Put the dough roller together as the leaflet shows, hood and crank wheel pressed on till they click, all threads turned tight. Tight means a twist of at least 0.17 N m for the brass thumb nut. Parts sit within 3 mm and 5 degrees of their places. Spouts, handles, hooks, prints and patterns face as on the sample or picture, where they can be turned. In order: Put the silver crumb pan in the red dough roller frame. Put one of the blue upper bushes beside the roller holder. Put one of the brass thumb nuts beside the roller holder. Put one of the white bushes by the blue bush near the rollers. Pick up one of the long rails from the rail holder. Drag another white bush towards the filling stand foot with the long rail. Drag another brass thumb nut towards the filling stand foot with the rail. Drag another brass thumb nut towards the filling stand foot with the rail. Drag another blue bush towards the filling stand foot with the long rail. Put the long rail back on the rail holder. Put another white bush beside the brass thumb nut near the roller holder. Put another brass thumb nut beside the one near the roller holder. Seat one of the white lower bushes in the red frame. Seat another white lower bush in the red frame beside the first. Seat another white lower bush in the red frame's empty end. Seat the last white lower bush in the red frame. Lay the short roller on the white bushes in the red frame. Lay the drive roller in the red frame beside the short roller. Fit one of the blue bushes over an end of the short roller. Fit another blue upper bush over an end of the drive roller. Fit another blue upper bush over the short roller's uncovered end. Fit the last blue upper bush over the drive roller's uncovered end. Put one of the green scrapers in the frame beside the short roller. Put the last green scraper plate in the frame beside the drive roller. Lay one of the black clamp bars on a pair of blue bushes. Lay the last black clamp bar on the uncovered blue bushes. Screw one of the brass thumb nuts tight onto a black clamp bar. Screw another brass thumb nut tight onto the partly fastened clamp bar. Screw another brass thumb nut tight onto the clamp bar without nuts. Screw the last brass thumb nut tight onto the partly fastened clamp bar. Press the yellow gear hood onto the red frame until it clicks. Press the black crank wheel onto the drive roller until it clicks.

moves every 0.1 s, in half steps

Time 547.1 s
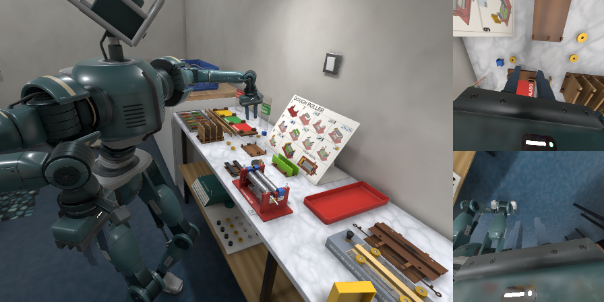C528 R439609332500600500484500401025e366555313 L537617560512599505405513470033e456565563

L515534537499474497500
L511540518501488498500
L514542509
L531550515
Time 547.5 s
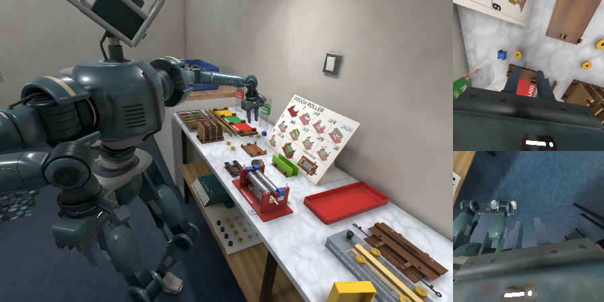C528 R439609332500600500484500401025e366555313 L540625566513599506410514458033e458565563

L549554523
L561550531
L565540534
L559530537
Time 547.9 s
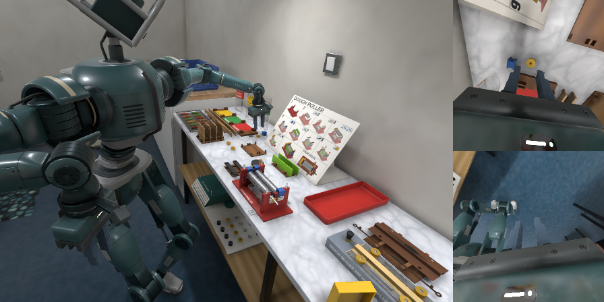C528 R439609332500600500484500401025e366555313 L552636572513599506410514459033e473560560

L551522538
L538514532
L527510521
L513506511
